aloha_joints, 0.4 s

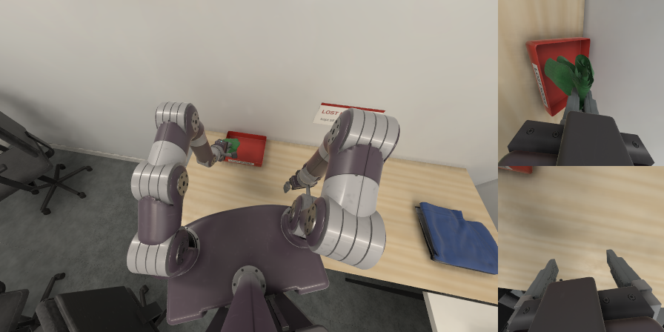R joints 29 -18 79 111 32 4 -60, 240 -279 944, 10 -1 -100, -2 -100 1, 94. L joints -16 56 13 108 -18 -49 91, 536 0 939, 66 -43 -62, 52 -34 79, 12. Torso joints 808. Base. Camera 5 -13 1665, 47 -9 -88, -18 -98 0
[-0.274, 0.971, 0.230, 1.883, -0.318, -0.852, 1.596, 0.13, 0.508, -0.320, 1.380, 1.930, 0.563, 0.074, -1.046, 1.00, 0.808, 0.000, 0.000, 0.000]

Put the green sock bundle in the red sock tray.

[-0.275, 0.968, 0.232, 1.887, -0.317, -0.859, 1.592, 0.07, 0.510, -0.328, 1.384, 1.932, 0.563, 0.075, -1.048, 1.00, 0.808, 0.006, -0.002, 0.000]
